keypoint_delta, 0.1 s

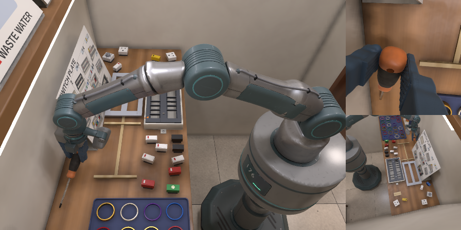R -285 785 466, -10 99 3, 97 10 -23, 31. Base. Camera 1731, 3 76 65, 100 -4 0

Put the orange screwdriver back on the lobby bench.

R502524509530504492471498506 B500500500
